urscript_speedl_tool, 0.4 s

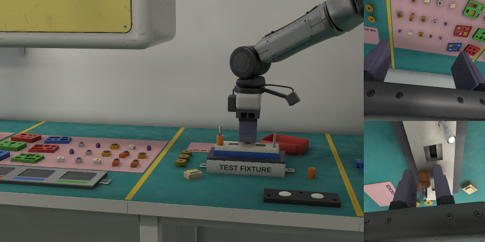R 155 291 1126, -1 100 0, -18 0 -98, 28. L -195 74 1160, 0 100 0, -98 0 18, 94. Base. Camera 369, 0 22 97, 100 0 0

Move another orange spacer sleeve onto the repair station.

speedl(in_tool([0.000, 0.001, -0.001, 0.00, 0.00, 0.00]), a=5) # right
rq_move(255) # right
speedl(in_tool([0.000, 0.000, 0.000, 0.00, 0.00, 0.00]), a=5) # left
rq_move(0) # left
set_base([0.000, 0.000, 0.000])
